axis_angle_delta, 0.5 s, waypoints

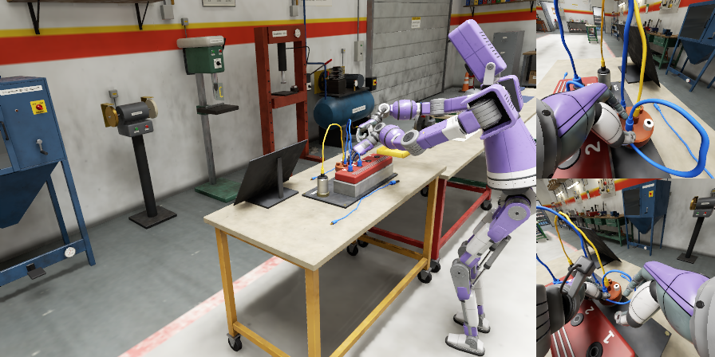R 648 -63 198, -22 58 -78, 93 36 0, 21, tips 16 22 124, 15 71 125, 6 44 74, -10 40 66. L 672 56 125, 58 -10 -81, -17 -99 0, 16, tips 15 -25 124, 15 -68 126, 7 -44 74, -10 -40 66. Base. Camera -156 1903 791, 57 -74 -35, -81 -58 -7

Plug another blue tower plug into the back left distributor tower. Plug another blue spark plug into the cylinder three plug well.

right position: 0.0 0.0 0.0; gripper: 2.1; thumb: 0.1 0.0 0.0; index: 0.0 0.0 0.0; middle: 0.0 0.0 -0.1; ring: 0.0 0.0 0.0
left position: -1.1 0.1 2.8; gripper: 1.5; thumb: 0.0 0.0 0.0; index: 0.0 0.0 0.0; middle: -0.1 0.1 0.1; ring: -0.1 0.0 0.0
base: 0.0 0.0 0.0
